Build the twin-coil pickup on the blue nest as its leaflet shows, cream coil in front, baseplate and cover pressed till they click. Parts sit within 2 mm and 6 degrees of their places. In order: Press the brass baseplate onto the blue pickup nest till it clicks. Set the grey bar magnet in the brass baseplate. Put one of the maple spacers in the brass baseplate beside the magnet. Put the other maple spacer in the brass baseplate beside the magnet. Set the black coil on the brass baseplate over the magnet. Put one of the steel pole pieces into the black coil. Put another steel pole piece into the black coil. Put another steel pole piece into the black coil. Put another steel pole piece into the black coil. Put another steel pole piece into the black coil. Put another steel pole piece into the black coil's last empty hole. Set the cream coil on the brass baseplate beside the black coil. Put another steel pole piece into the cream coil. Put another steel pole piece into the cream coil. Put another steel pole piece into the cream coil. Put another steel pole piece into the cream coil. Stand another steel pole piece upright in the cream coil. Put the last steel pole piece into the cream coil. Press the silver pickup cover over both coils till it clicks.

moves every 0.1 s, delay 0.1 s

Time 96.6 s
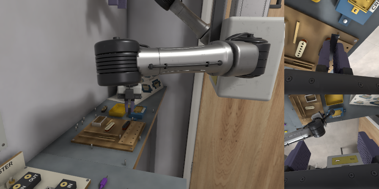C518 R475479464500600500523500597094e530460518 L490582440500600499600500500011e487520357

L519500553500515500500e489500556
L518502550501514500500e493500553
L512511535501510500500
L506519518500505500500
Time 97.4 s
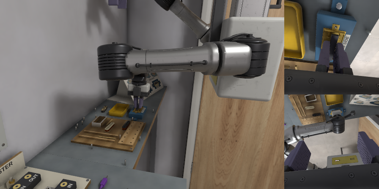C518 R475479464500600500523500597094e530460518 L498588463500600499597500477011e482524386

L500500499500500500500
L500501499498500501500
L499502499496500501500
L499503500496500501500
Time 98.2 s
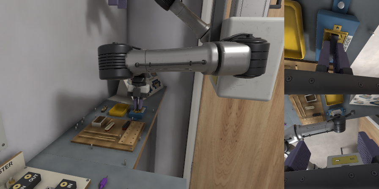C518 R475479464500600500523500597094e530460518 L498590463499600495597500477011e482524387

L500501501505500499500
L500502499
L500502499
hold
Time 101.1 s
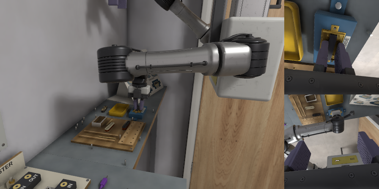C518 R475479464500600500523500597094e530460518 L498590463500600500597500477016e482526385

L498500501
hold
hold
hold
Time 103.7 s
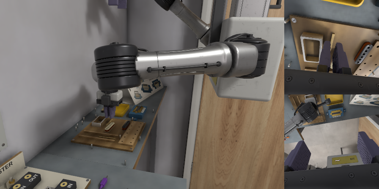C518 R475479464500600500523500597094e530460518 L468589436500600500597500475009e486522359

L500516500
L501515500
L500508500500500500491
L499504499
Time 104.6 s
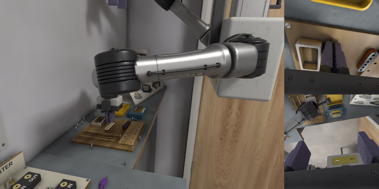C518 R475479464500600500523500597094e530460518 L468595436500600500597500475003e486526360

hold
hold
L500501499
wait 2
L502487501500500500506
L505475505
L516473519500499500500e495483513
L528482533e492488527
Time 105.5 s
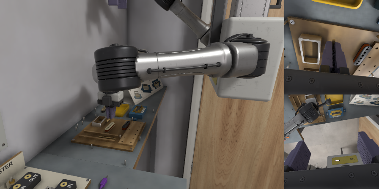C518 R475479464500600500523500597094e530460518 L470588437500600500597500475004e486523359

L536490542e492496535
Re500496502 L538496543e492502539
L539501543500499500500e494505544
Re500504499 L538504541e495506544
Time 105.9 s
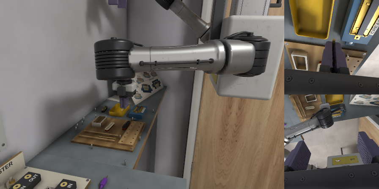C518 R475479464500600500523500597094e530459519 L484585454500600500597500476004e483520372

L529505533
L519511522
L509507509
hold
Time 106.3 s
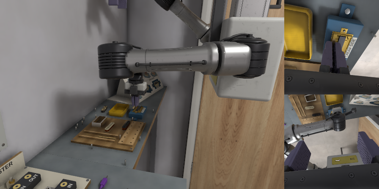C518 R475479464500600500523500597094e530460518 L495588466500600500597500477004e482523387

L500501500
hold
hold
L500501499498500500500
L499503498496500501500
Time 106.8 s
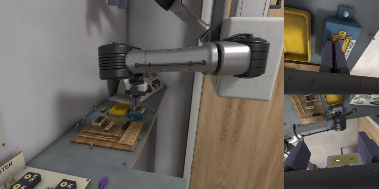C518 R475479464500600500523500597094e530460518 L495588466500600500597500477004e482524388

L499504499
L500503500
L501502501
hold
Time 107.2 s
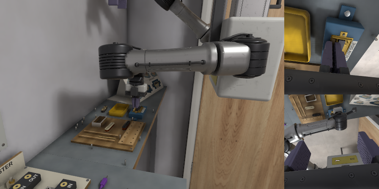C518 R475479464500600500523500597094e530460518 L495589466499600496597500477004e482524390

L500500501502500499500
L500500501504500499500
L499501500
hold
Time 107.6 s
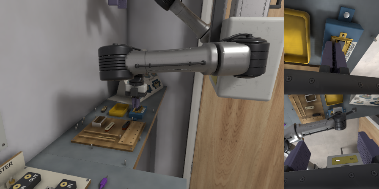C518 R475479464500600500523500597094e530460518 L495590466500600500597500477004e482525389

L499500500
hold
hold
hold
L500500500500500500510
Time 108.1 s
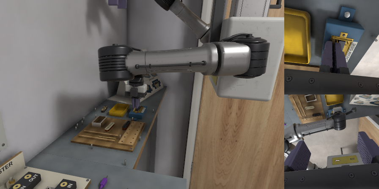C518 R475479464500600500523500597094e530460518 L495590466500600500597500477004e482525388

L500500500500500500509
hold
hold
hold
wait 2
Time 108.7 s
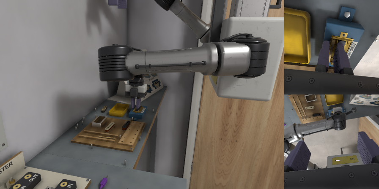C518 R475479464500600500523500597094e530460518 L495590466500600500597500477013e482525388

hold
L498490495501500500500
L495482488501500500540
L487485472502499499540
L482494457503498499540
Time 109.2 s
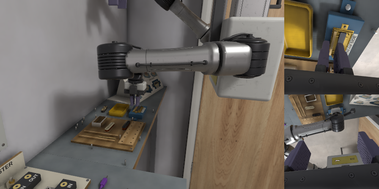C518 R475479464500600500523500597094e530460518 L493585463500600501597500477013e482523385

L479499449504498499540e509498439
L480500448504499499540e513497439
L479500449504499499535e517498441
L479501450504499499500e520499444
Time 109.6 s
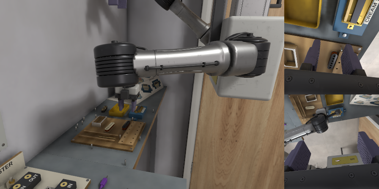C518 R475479464500600500523500597094e530459519 L485585443501600507598500479048e485522362

L479500449504498499500e523499447
L479500449504498499500e525500451
L479499449504499499500e527499454
L480501451504499499500e527497459
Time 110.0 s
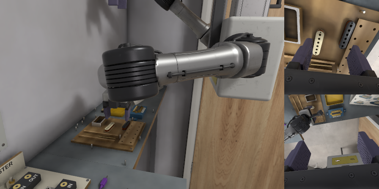C518 R475479464500600500523500597094e530460519 L477585421502599513598500481069e495522341

L484505461503499500500e521501472
L489509474502499500500
L495507488
L498503496
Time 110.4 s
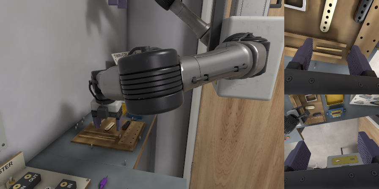C518 R475479464500600500523500597094e530459519 L471587407503598517598500483069e504522328

hold
hold
L500501500506500499500
L500502500512500498500
L500502498516499497500
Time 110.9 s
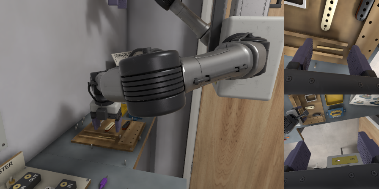C518 R475479464500600500523500597094e530459519 L471587407503598520598500482069e505523326

L500502499517500496500
L500502500518500496500
L500503499517500497500
L500507499513499498500
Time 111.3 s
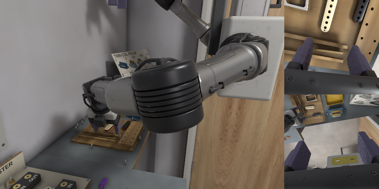C518 R475479464500600500523500597094e530459519 L471588406508590542598500483069e511526321

L499512499508499499500
L500512501
L500507500
L500503500
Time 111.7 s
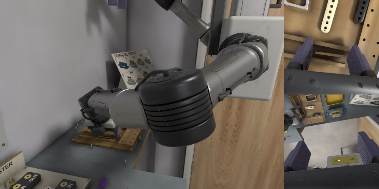C518 R475479464500600500523500597094e530459519 L471592406509584554599500484069e514529319

hold
L500501500500500500492
hold
hold
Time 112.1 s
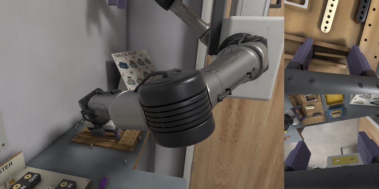C518 R475479464500600500523500597094e530459519 L471593406509584554599500484069e514530319

L500500500
hold
L500500500500500500497
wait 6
L500490500
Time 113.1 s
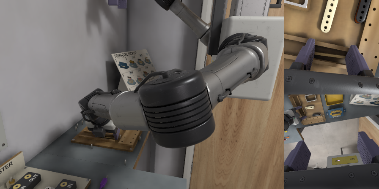C518 R475479464500600500523500597094e530459519 L471593406509584554599500484062e514530319

L501481496
L503482480
L507492462
L509502454
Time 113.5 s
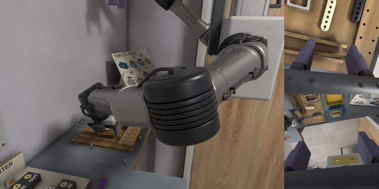C518 R475479464500600500523500597094e530459519 L471587403509584554599500484062e516528316

L509510456
L505517471
L502519487
L501514498
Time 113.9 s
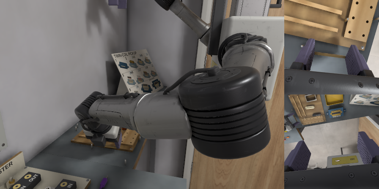C518 R475479464500600500523500597094e530459519 L475591386509584554599500484062e527527308

L500506500
hold
hold
hold
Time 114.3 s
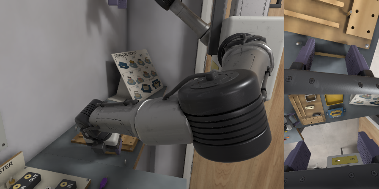C518 R475479464500600500523500597094e530459519 L475594386509584554599500484062e527528308

hold
L500501500
L500502500e497496501
L500502500e498498501
L500501500500500500509e498498501
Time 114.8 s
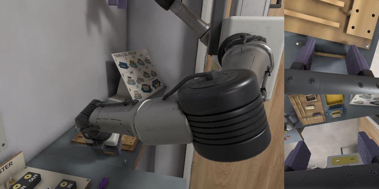C518 R475479464500600500523500597094e530460518 L475595386509584554599500484062e527527309

hold
hold
hold
hold
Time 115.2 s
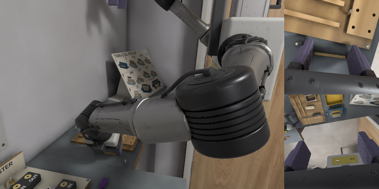C518 R475479464500600500523500597094e530460518 L475595386509584554599500483071e526526309

hold
L499492499497500500500
L499486498493500501505
L498489494485500503500
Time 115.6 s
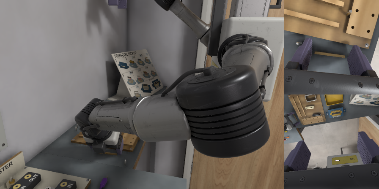C518 R475479464500600500523500597094e530460518 L475593385509585551599500484071e526526309

L499498490476500504500
L498502488471500505500
L497501488471500506500
L498502490476500505500
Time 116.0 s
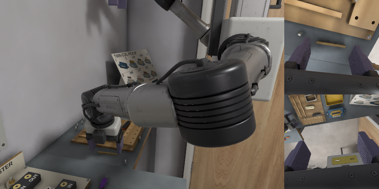C518 R475479464500600500523500597094e530460518 L474592381504598520599500484076e523524311

L499504492483500503500
L500503496491500501500
hold
L500500500
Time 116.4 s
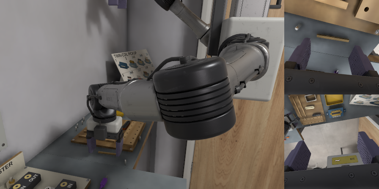C518 R475479464500600500523500597094e530460518 L474593379500600500599500484076e518524314

hold
L500501500
L500505500
L501509499
L501510500
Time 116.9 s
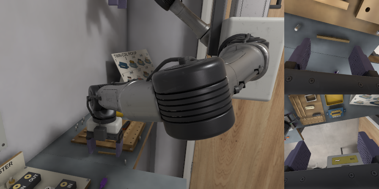C518 R475479464500600500523500597094e530460518 L474594379500600500599500484076e518524314

L500508500
hold
L500501500
hold
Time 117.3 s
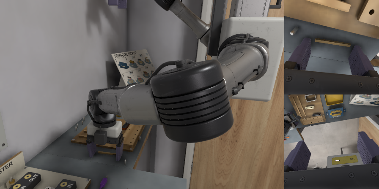C518 R475479464500600500523500597094e530460518 L474597379500600500599500484076e518525315

L500501500500500500485
hold
L500501500
hold
hold
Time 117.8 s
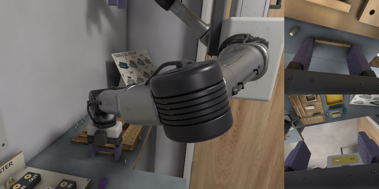C518 R475479464500600500523500597094e530460518 L474597379500600500599500484064e518525315

hold
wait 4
L500487501
L502475504500498500500
L506466515500492500500
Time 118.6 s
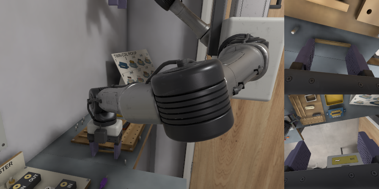C518 R475479464500600500523500597094e530460518 L474594379500600500599500484062e518525314

L511467528500486500500
L515477541500480500500
L518490548500475500500e473497524
L520498551500473500500
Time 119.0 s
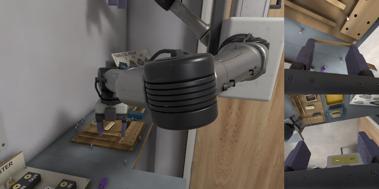C518 R475479464500600500523500597094e530460518 L479583391500600500600500506062e514522317

L520500552500473500500
L520501551501473499500
L520500552501473500500
L520500551500473500500e471505545
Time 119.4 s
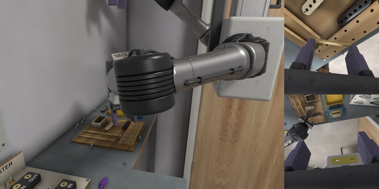C518 R475479464500600500523500597094e530460518 L486582413500600500590500543062e501524331

L520501551500473500500e473506547
L520500551501473500500e476505551
L520500551501473500500
L520500551500472500500
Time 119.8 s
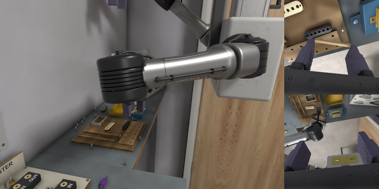C518 R475479464500600500523500597094e530460518 L495582434500600500568500574062e490526350

L520500552500472499500
L520500552501473500500
L519503548501475500500
L513511532500482500500
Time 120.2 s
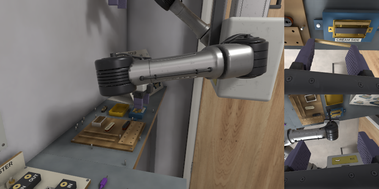C518 R475479464500600500523500597094e530460518 L503583455500600500535500594062e483530373

L506519515500491500500
L502516503
hold
hold
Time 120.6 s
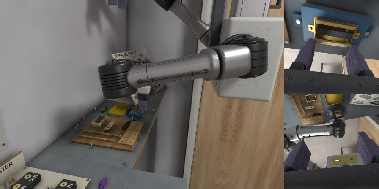C518 R475479464500600500523500597094e530460518 L505588462500600500523500597062e483535383

L499500500
hold
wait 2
L499500499
hold
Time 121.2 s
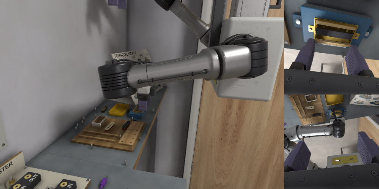C518 R475479464500600500523500597094e530460518 L505588462500600500523500597062e483535383

hold
hold
L500501500498500500500
L500503500496499501500e499495508
